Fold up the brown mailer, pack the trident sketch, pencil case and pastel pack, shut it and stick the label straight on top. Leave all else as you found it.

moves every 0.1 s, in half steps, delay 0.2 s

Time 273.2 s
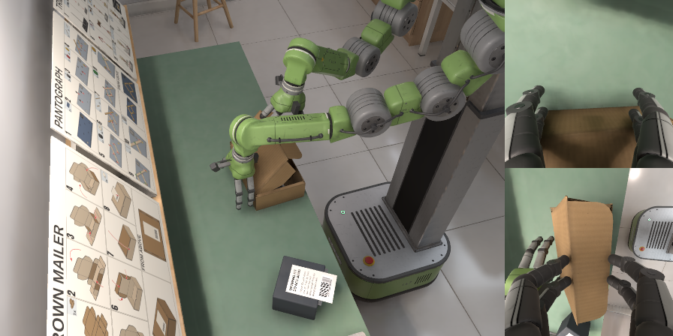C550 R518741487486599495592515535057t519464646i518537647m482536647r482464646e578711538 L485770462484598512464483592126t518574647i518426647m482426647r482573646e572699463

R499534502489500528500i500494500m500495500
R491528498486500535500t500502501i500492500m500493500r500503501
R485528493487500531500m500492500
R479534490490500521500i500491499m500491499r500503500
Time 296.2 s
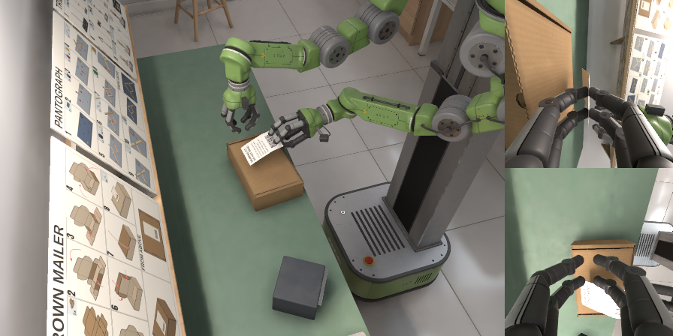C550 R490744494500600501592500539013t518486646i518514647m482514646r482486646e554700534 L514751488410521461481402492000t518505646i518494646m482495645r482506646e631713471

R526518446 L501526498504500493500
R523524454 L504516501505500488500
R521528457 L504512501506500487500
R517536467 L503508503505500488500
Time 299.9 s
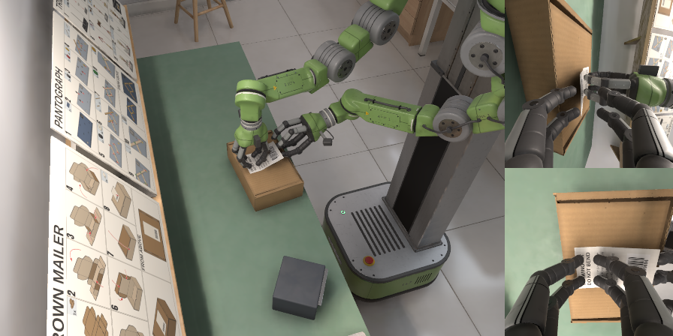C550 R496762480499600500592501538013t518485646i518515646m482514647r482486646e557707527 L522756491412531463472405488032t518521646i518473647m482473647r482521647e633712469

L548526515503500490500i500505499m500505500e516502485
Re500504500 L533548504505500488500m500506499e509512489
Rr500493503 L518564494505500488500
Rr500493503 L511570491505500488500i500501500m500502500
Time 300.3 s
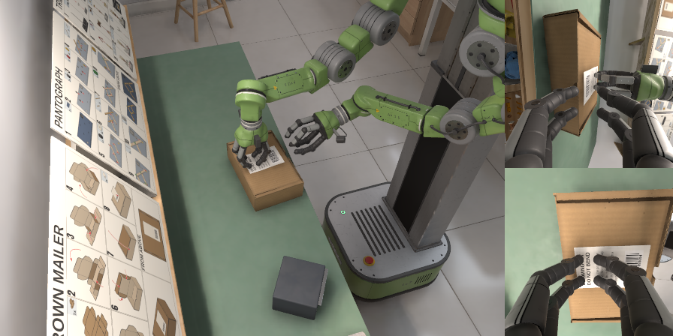C550 R496762480498600500592502538014t518485647i518515646m482515647r482486647e557708527 L531763493415538464465407485027t518521646i518478647m482478647r482521647e637712467

L499558489505500491500
Rt500494502 L485536487504500493500
L481516489
L490506494
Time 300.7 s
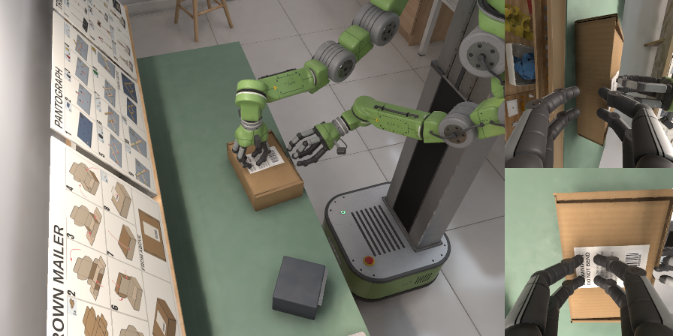C550 R496762480498600500592502538014t518485647i518515646m482515647r482486647e558707527 L530772491417543465461410483026t518521646i518479646m482479647r482521647e636715467

hold
Rm500501500
Rr500492502
hold
Rt500495502m500499500
L497502500
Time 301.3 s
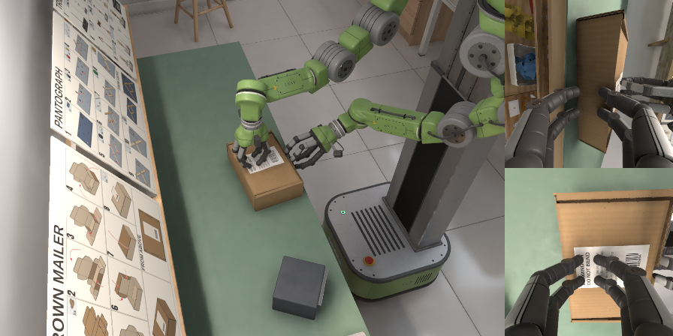C550 R496762480498600500592502539014t518485647i518515646m482515647r482485647e557707527 L529773490417544465460410483026t518521646i518479646m482479647r482521647e635715468

hold
Rr500493503
Lt500501500
hold
R505516504
R513514509
R524514512t499496501r500494502
R531514516r500496502 Lt500501501
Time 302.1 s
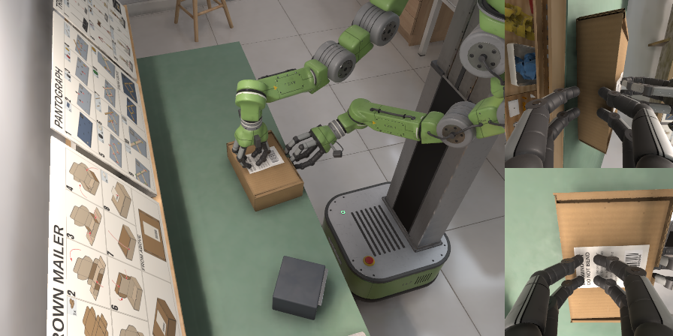C550 R496762480498600499592502539014t518484647i518515646m482515647r482484647e558708527 L529773490417544465460410483027t518521646i518479646m482479647r482521647e635715468

R535514517t500501500r500500501
R537516518t500504499r500505500
R535516517t501504499r500508499
R534514516r500510499
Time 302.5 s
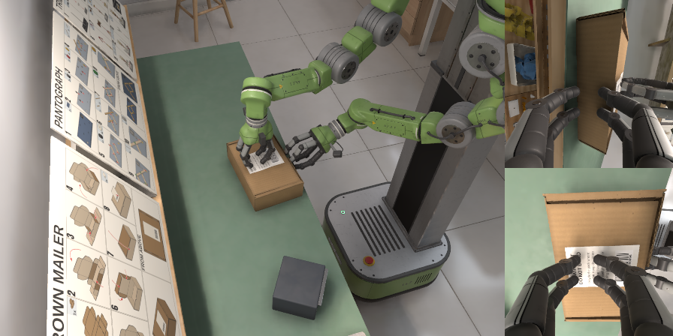C550 R502762482498600499592503538017t518482648i518515646m482514647r482475649e563712530 L529773490417544465460410483026t518521647i518479646m482479647r482521647e635715468

R534514516r500511498
R534512516r500510498
R535512514m500502501r500510498
R535512514m500501500r500509498 Lt500502501
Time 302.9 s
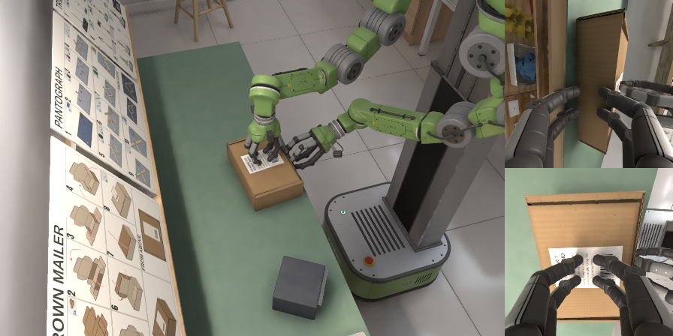C550 R507762484498600499592502538014t519485647i518514646m482513646r482481648e567714533 L529773490417544465460410483026t518521647i518479646m482479647r482521647e635715468

R531510513t500501500r500503499
R522508511r500498500
Rr500496501
Rt500502499
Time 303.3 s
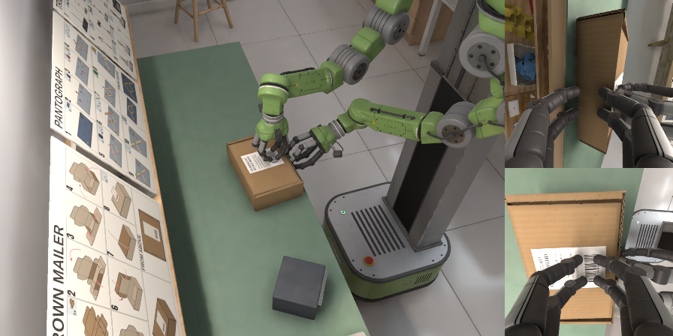C550 R512763487498600500592502539015t519484647i518515646m482514647r482490646e571716535 L529773490417544465460410483026t518521647i518479646m482479647r482521647e635715468

Lt500503500
Rt500503499
R506508502499500502500r500498500
R506510502496500507500t499501500 L500500500
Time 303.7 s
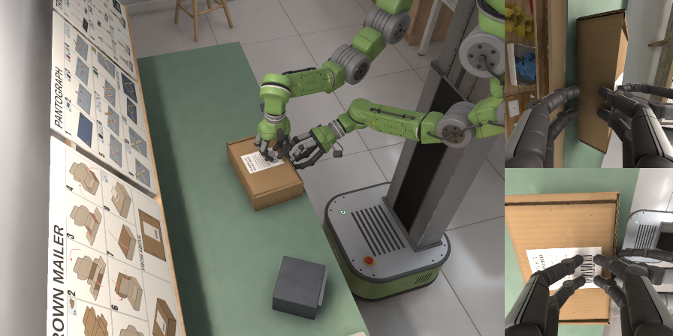C550 R513763487499600500592501539013t519486646i518515646m482514647r482487646e571716535 L529773490417544465460410483027t518521647i518479646m482479647r482521647e635715468

R506510502497498510500
R503512503495500512500t500499501r500499501
R503512503495500512500
R502514501495500512500m500502501
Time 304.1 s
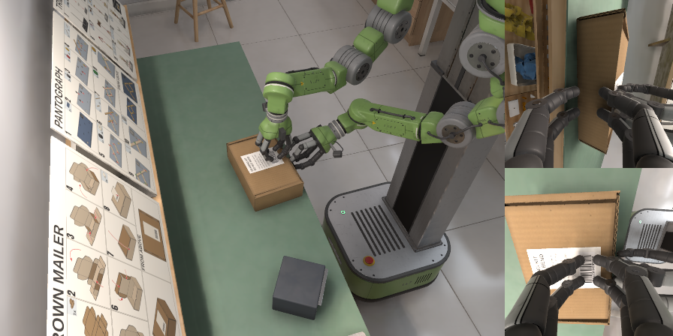C550 R513763487494600497592507539011t518487646i518514646m482514646r482485646e574719538 L529773490417544465460410483028t518522646i518479646m482479647r482521647e635715468

R502514501t500499500i500501502m500502502r500501500 Lt500501501
Lt500500501
Ri500502502m500503502
hold
